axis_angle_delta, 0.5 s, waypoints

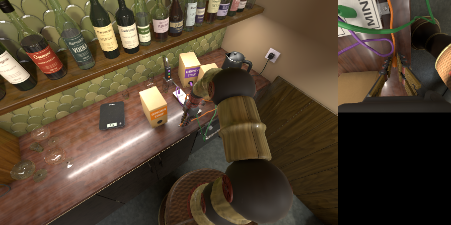R 510 -77 47, -6 23 -97, -99 -16 2, 15. Base. Camera 45 169 921, 54 -17 -83, -29 -96 0

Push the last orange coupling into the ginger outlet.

position: -0.7 3.1 1.5; rotation: 0.20 0.28 -0.94 32.7; gripper: 0.0
base: 0.0 0.0 0.0
